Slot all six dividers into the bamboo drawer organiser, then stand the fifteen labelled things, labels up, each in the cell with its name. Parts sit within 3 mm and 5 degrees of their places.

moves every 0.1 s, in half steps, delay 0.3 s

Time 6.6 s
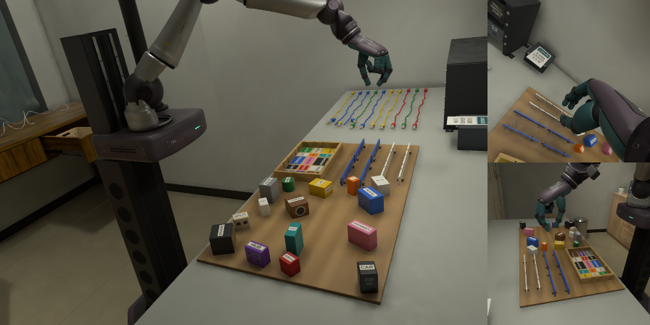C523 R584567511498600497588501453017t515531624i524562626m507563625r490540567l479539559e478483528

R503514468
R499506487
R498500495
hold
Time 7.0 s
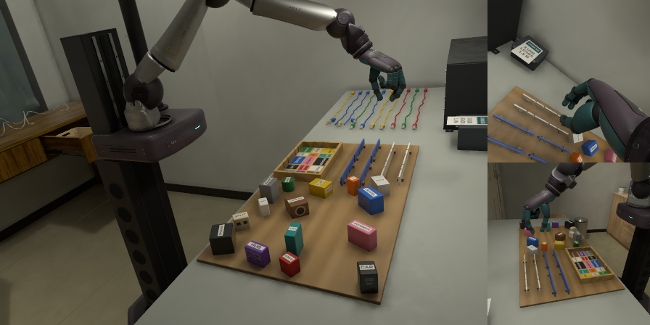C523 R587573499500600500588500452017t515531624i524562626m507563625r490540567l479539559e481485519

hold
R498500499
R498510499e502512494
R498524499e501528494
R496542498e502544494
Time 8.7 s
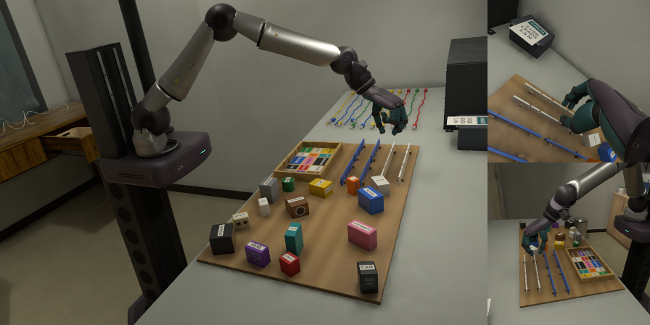C523 R587599498500600500588500452017t515531624i524562626m507563625r490540567l479539559e481509518

R498506499
hold
hold
R494520498
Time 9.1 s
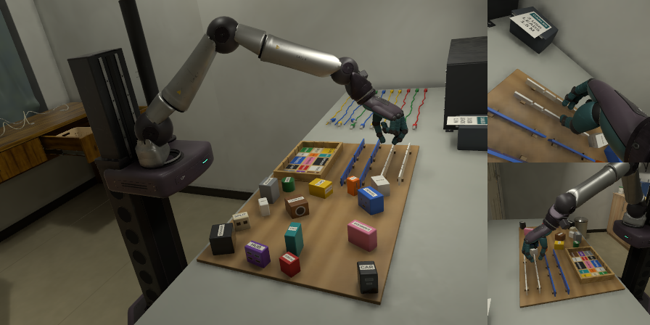C523 R587603498500600500588500452017t515531624i524562626m507563625r490540567l479539559e481515518

R493538495
R492554494
R493556495
R494548498
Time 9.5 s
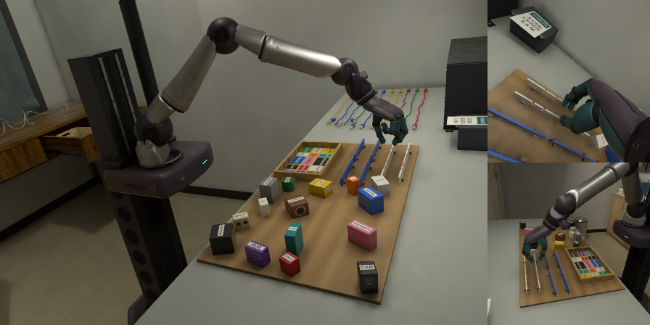C523 R587606498500600500588500452017t515531624i524562626m507563625r490540567l479539559e481516519

R496538498
R496530498
R496524498
R498518499
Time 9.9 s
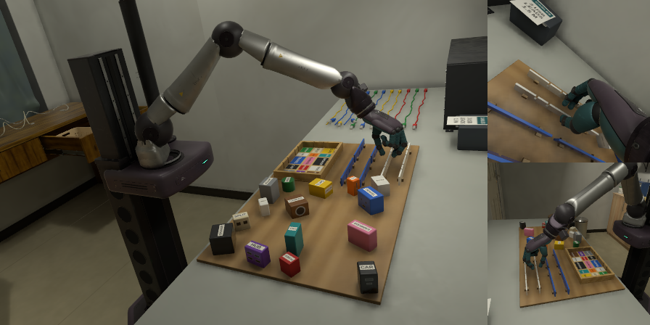C523 R586614498500600500588500452017t515531624i524562626m507563625r490540567l479539559e484519519

R498512499
hold
hold
hold
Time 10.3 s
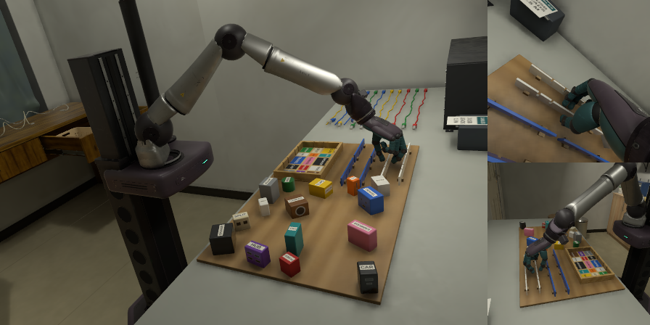C523 R586618498500600500588500452017t515531624i524562626m507563625r490540567l479539559e485521520

Rt500505500i500494500m500495500
hold
Rt500505500i500493499m500495500
Rt500505500i500493499m500495500
Rt500504500i500494500m500495500
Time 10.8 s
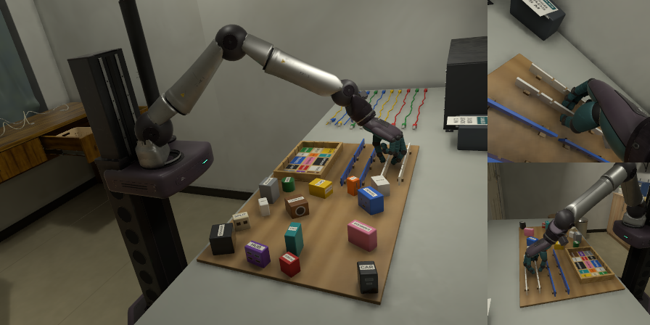C523 R586619497500600500588500452010t515534624i524558626m507559625r490540567l479539559e485521520

Rt500505500i500497500m499495500
Rt500503499m499499499r500500499
Rt501510496i498495497m499497497r500501498l500500499
Rt502516493i497492496m500494496r500500497l500500497
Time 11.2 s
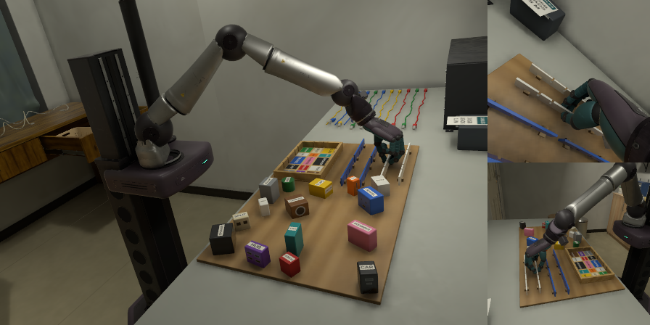C523 R586618497500600500588500452002t515537625i524553626m507554626r490540567l479539559e485521520

Rt502517493i497491496m500493497r500500497
Rr500500497l501500497
Rt501515494i498490496r500500497
Rr500500497l501501498
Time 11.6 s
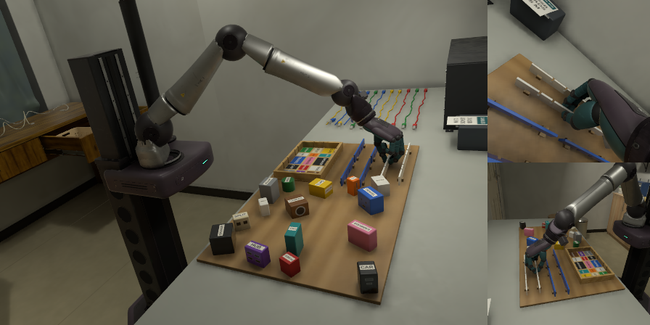C523 R586619497500600500588500452000t515539624i523553625m507554624r490540564l479539557e485521520

Rr500500497l500500498
hold
Rr500501497l500500498
hold
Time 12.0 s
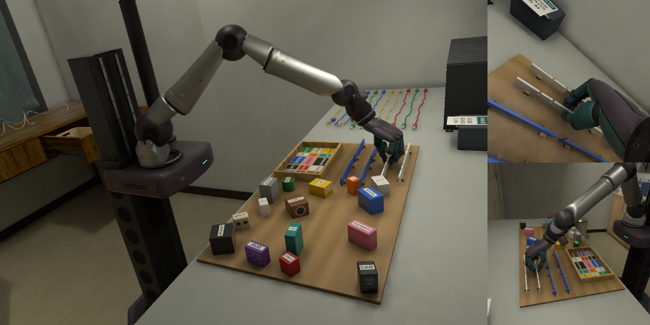C523 R586619497500600500588500452000t515539624i524553625m507553625r490540560l479540554e485521520

hold
Rm499494497r499501499l500501499
R497498501
hold
Rr500501499l500501499
hold
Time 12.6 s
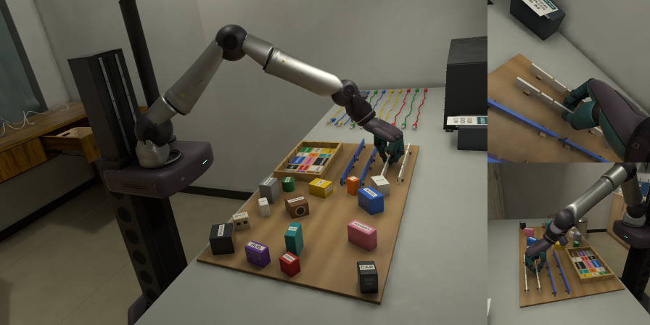C523 R586619497500600500588500452000t515539624i524553625m506553625r490541557l479540552e485521520

hold
Rr500501500l501499503
hold
hold
Rl501499502
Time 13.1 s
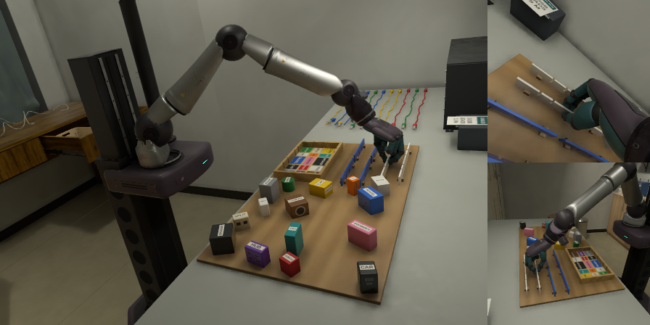C523 R586619498500600500588500452000t515539624i524553625m506553625r490542556l478542551e485521520

hold
Rl501499502
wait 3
R497486501
R497472501
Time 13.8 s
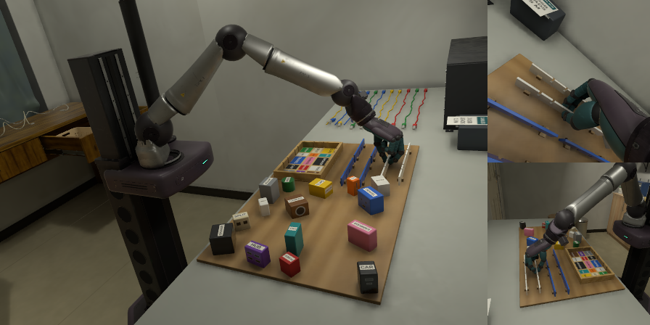C523 R586619498500600500588500452000t515539624i524553625m506553625r490543557l479539555e485521520

R498450499
R493432501
R472420510
R444422524
R404440541
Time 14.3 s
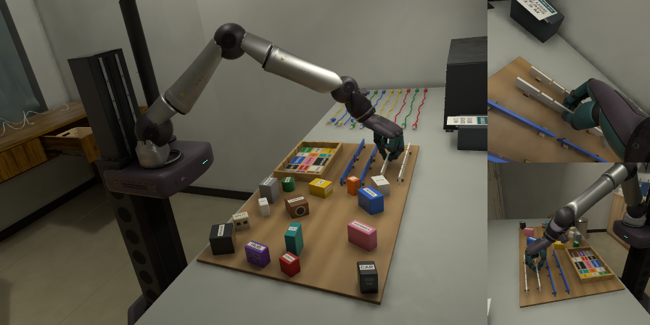C523 R586614498500600500588500452000t515539624i523553625m506553625r490543557l479539555e483518519

R374462555
R353482563
R348492565502500501500
R355500564
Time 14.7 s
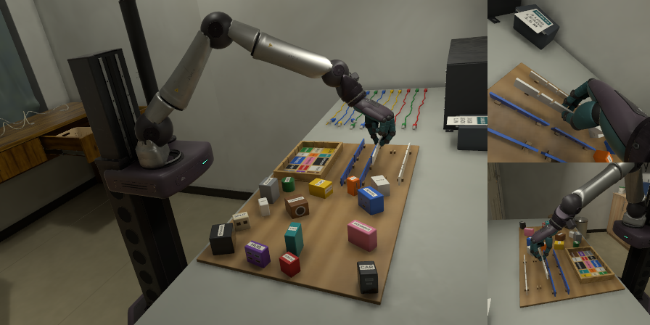C523 R576602502500600500588500452000t515539624i523553625m506553625r490543557l479539555e471506524

R366504558
R387510549
R407514538
R431518529
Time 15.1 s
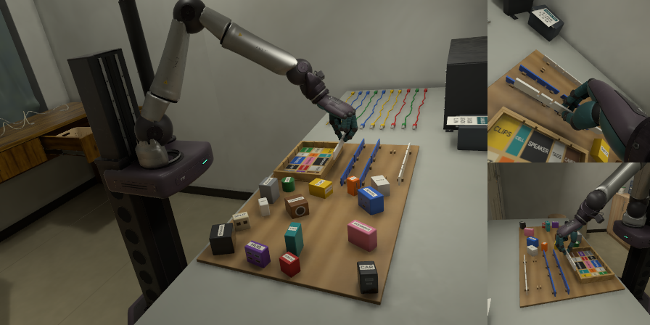C523 R552601513501600500588500452000t515539624i523553625m506553625r490543557l479539555e453496532

R452518521
R470518513
R484514506
hold
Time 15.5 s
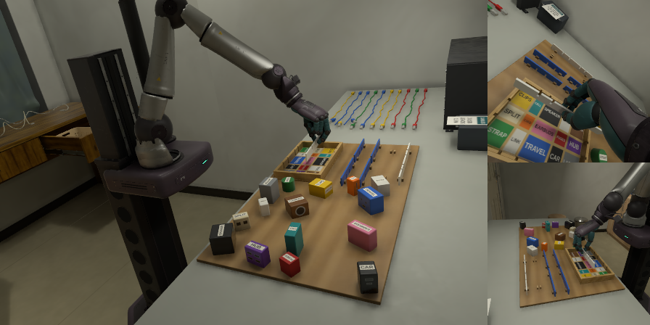C523 R537603519500600500588500452000t515539624i523553625m506553625r490543557l479539555e445493536

hold
hold
hold
R498502499496502498500
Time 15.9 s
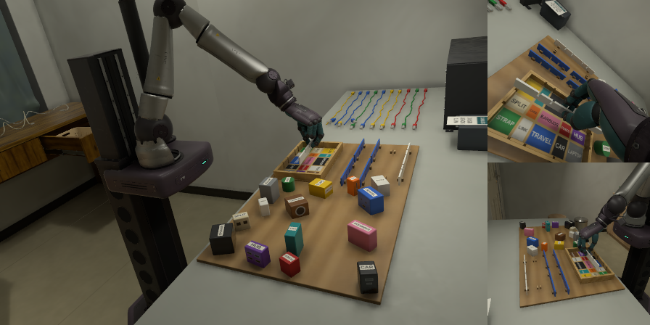C523 R534606521500600500588500452000t515539624i523553625m506553625r490543557l479539555e445493538

R496504498493502495500
R496510498492502494500
R497512497491504492500
R497514497492504494500
R498516499493502495500
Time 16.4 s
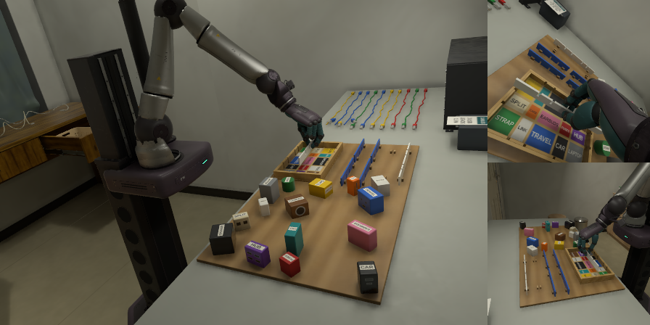C523 R534607520501600498588498452000t515539624i523553625m506553625r490543557l479539555e445494541

R498514499
R498510499
R498506499
hold
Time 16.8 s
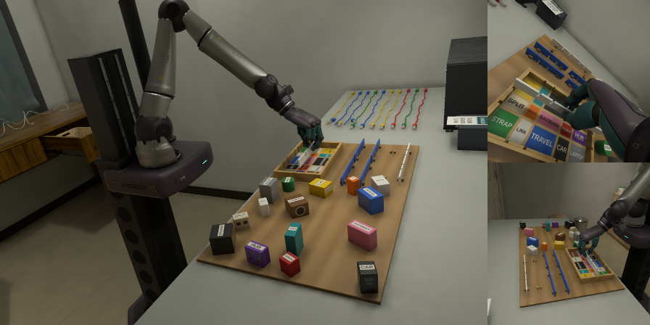C523 R535609520504600494587493450000t515539624i523553625m506553625r490543557l479539555e446498549

hold
hold
hold
hold
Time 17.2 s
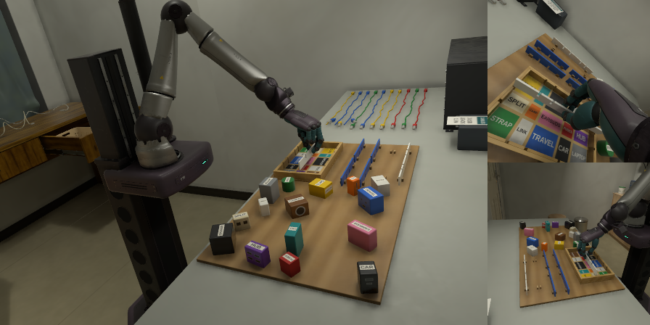C523 R535611520505600493587493450000t515539624i523553625m506553625r490543557l479539555e446498550

R498500499498502499500
R498502499
R498504499
R498504499
R498504499
R497504501
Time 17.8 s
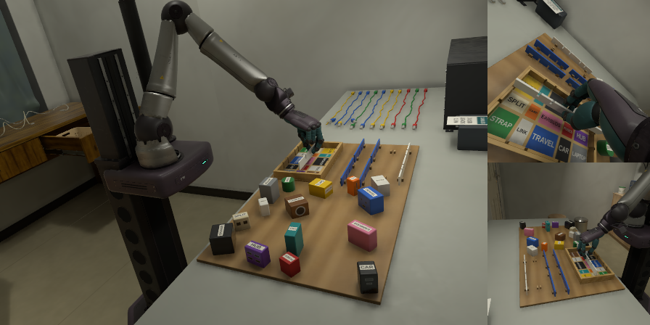C523 R535611520505600492586492450000t515539624i523553625m506553625r490543557l479539555e446499552

R497504501
R498504499503500499500
R498504499503500497500
R499504497
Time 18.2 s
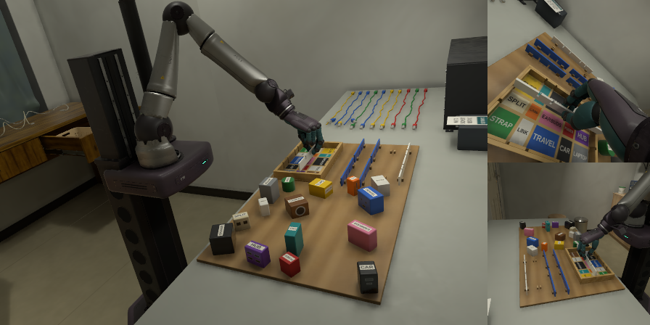C523 R535612520505600492586492450000t515539624i523553625m506553625r490543557l479539555e447500552

R496504498503500497500
hold
hold
hold
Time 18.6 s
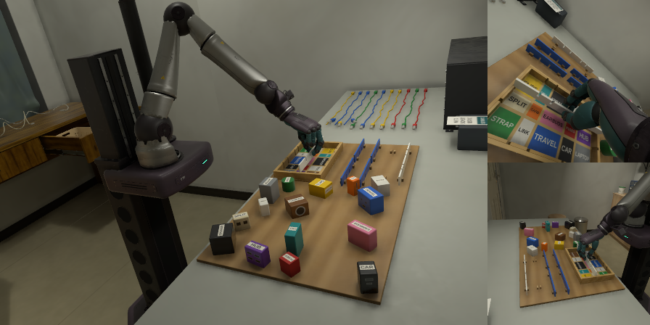C523 R535613520506600494586492450000t515539624i523553625m506554625r490543557l479539555e447500553

R498500499
R498504499
R498508499
R498510499
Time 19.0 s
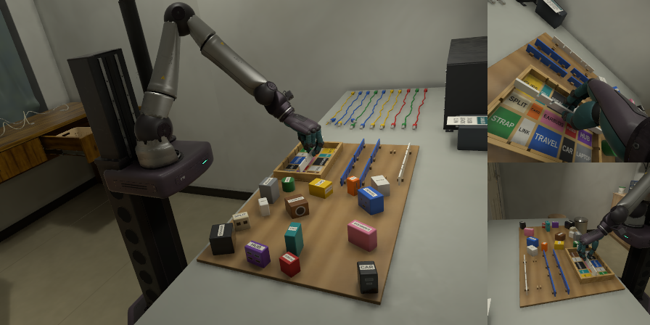C523 R535613520506600495586492450000t515539624i523553625m506554625r490543557l479539555e447500553

R498512499
R498512499
R498512499
R498510499
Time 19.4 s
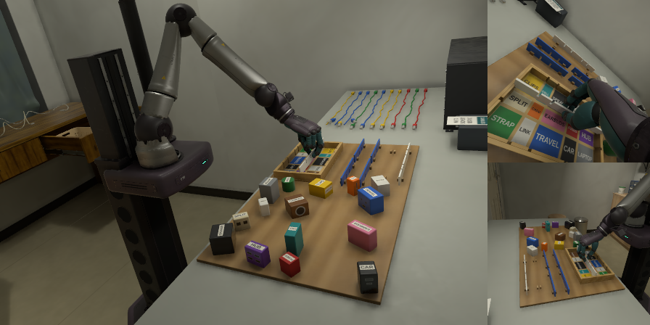C523 R535615520506600495586492450000t515539624i523553625m506554625r490543557l479539555e449502555

R498510499
hold
hold
hold
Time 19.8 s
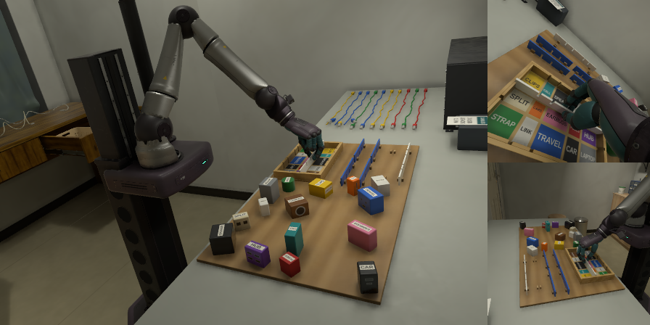C523 R535617520506600495586492450000t515539624i523553625m506553625r490543557l479539555e450503557

R496498498t501509497i499495498m500497498l500499501
R496496498t500501500i500499500m500499500l500500501
R498494499t500498500i500502500m500502500l500501500
R498490499t500496500i500504500m500504500l500501499
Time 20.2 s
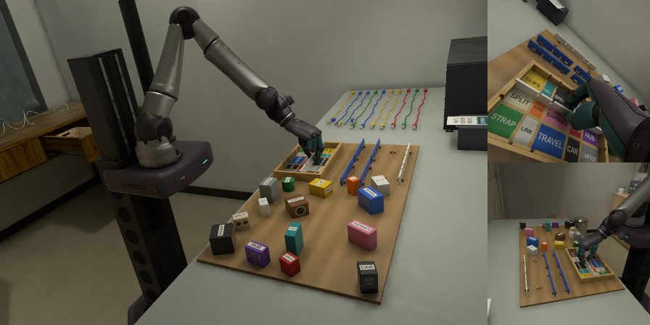C523 R535617520506600495586492450000t515539624i524553625m506554625r490543556l479539556e450504557

R498482499
R498474499i500504500m500503500r500500501l501500500
R506460496i500504500m500502500r500500503l501500502
R517450490t500499500r500498506l500500502e486466435
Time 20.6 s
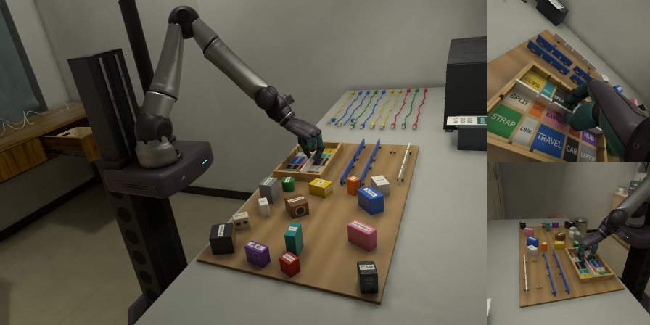C523 R535616520506600495586492450007t515535624i524557625m506557625r490543556l478540555e449503556

R546450479502498501500m500501500r500499503l500500502e511472420
R575456463503498503500r500497504l500500502e537486414
R602470450r500498504e567506416
R620482443503498503500m500501501e584522416
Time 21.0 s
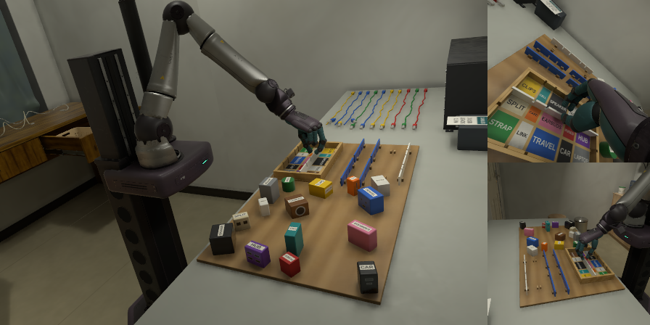C523 R537609519506600495586492450011t515534624i524560625m506559625r490542561l478539557e448498547

R629490438503498503500r500500502l501500501
R632492435506498502500
R631494434506498502500r500501501
R629496433504498502500
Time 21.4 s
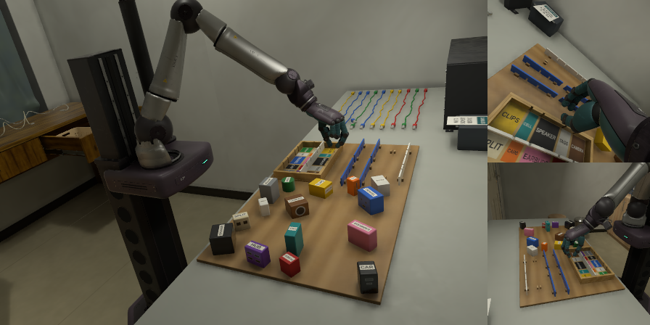C523 R556605511503600496587495451012t515534624i524560625m506560626r490540565l479539559e460500533

R622498439504498502500
R611502443
R594506453502498501500
R577510463502500501500
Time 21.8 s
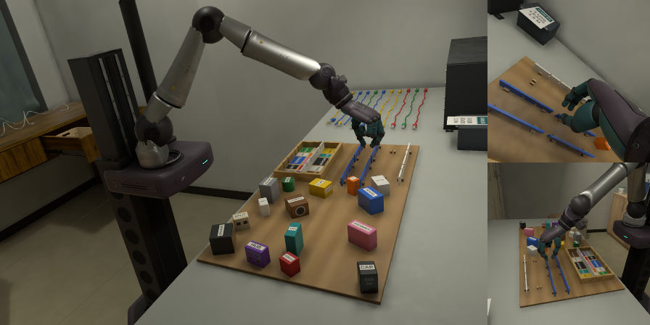C523 R579605500501600499588498452012t515534624i524560625m506561626r490540566l479539560e475510520

R555514474502500501500
R537516481
R521516487
R509512493
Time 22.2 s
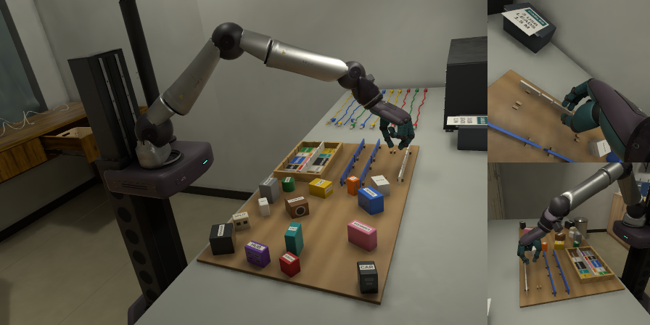C523 R594607493500600500588500452012t515534624i524560625m506561626r490540566l479539560e485521513

hold
hold
hold
hold
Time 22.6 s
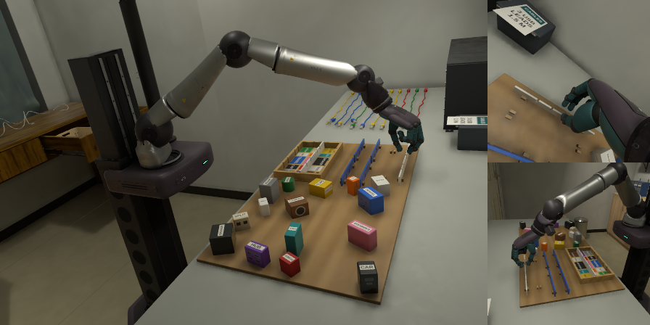C523 R596609492500600500588500452012t515534624i524560625m506561626r490540566l479539560e488525511

R498512499t500497501i500502500m500502500
R498526499
R498536499
R498534499
R498526499
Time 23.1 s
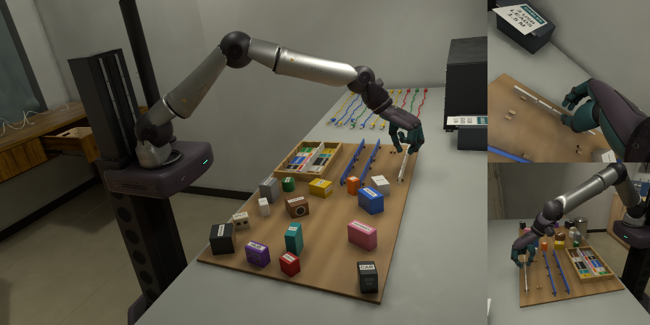C523 R596611492500600500588500452015t514532625i524562625m506562626r490540566l479539560e489526512

R496522500
R497516501
R497512501
hold
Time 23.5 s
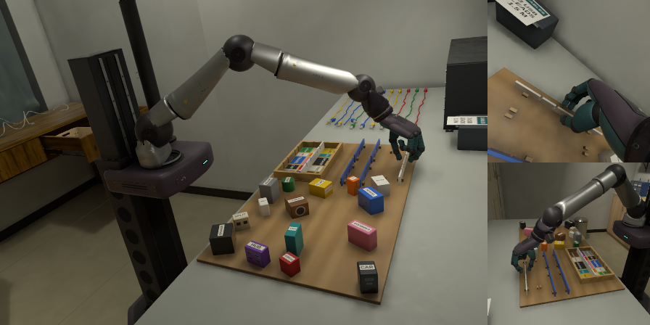C523 R596617492500600500588500452016t514531625i524562626m506563626r490540566l479539560e490528512

hold
hold
Rt501507500i500495500m500494500
hold
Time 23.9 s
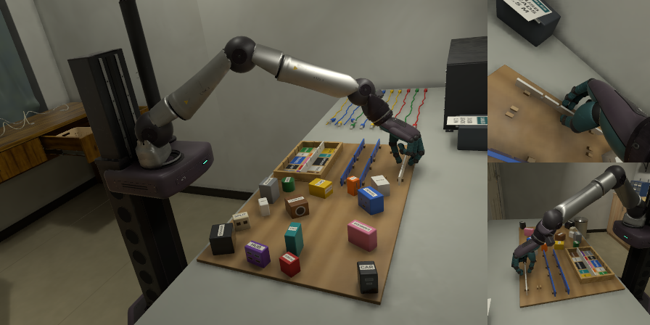C523 R596618492500600500588500452016t514531625i524562626m506563626r490540566l479539560e490529512

Rt500507500i500494500m500494500
Rt500506500i500494500m500494500
Rt500505500i500494500m500494500
Rt500505498i499498499m500498498
Rt501512496i499496498m500496497r500500498l500500498
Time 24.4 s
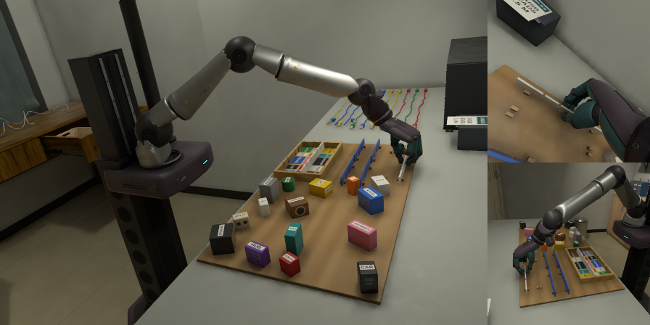C523 R596618492500600500588500452002t515539625i524556626m506556626r490540566l479539560e490529512

Rt502519493i498494497m499493496r500500497
Rt502519492i498492496m499491495r500500497l500500497
Ri498491496m499490495r500500497
Rt502518493r500500497l501501498
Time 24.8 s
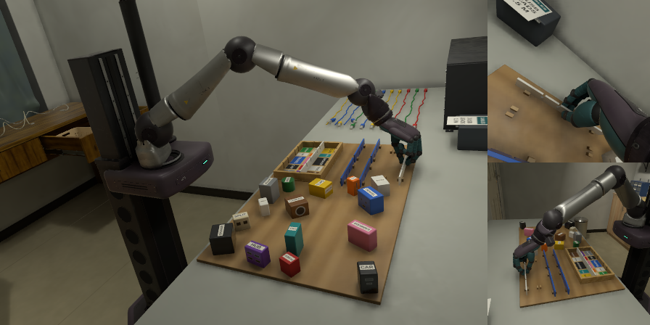C523 R596619492500600500588500452000t515541625i524555626m506555626r490540564l479539558e490529512

Rl502499500
hold
hold
Rl501499501
hold
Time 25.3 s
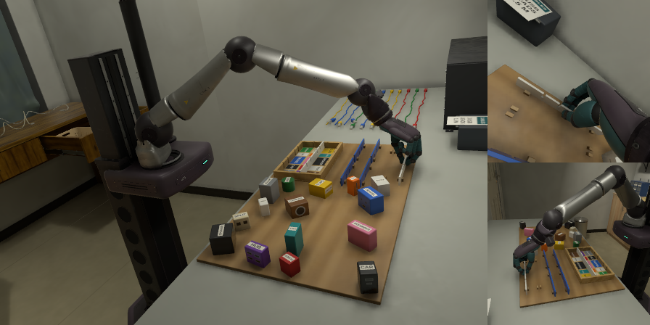C523 R596618492500600500588500452000t515541625i524555625m506555625r490540561l480538557e490529512

Rl501499501
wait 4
R496486498
R496474498500498500500
R496450500500496500500
R490436502500490500500
R476430509500472500500
R456438516500448500500
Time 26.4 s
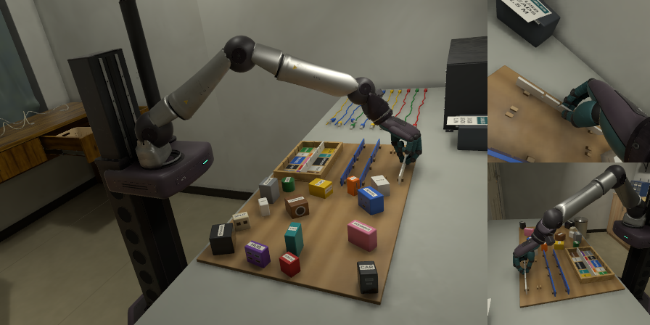C523 R596616492500600500588500453000t515541625i524555625m506555625r490540561l480538557e489527512

R440450524500428500500
R431460529500414500500
R429472533500408500500
R427480534503406499500
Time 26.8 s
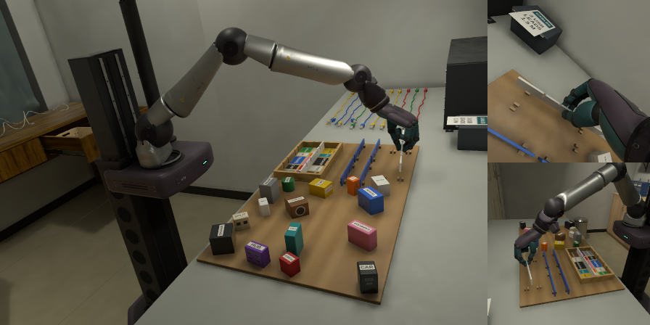C523 R592606494499600500595500470000t515541625i524555625m506555625r490540561l480538557e482518503

R427486534503406499500
R427490534503406499500
R427490532503404499500
R426492531503404499500e480556409
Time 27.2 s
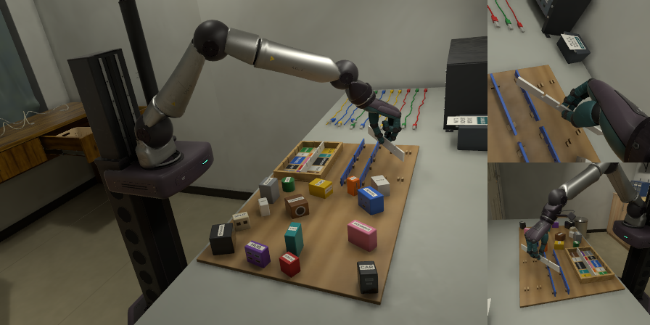C523 R580602499499600499598501521000t515541625i524555625m506555625r490540561l480538557e472516483

R426492531502404501500e489558425
R426494531502406501500
R426496531502406501500
R426498531502406501500
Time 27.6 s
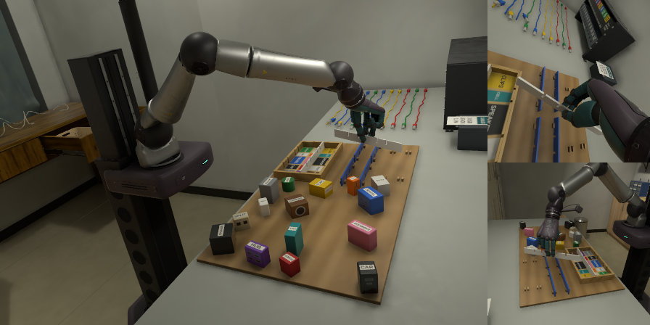C523 R568601505500600499572501569000t515541625i524555625m506555625r490540561l480538557e467523468

R426500531501404503500
R426500531501404503500
R425500533501404503500
R425500533501406503500
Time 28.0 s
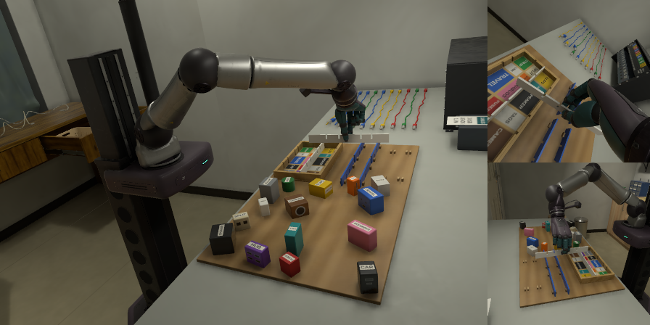C523 R556600510501600499526501596000t515541625i524555625m506555625r490540561l480538557e469530463

R425502533501406503500
R425502533501406503500
R428506530499412502500
R435508529499418502500
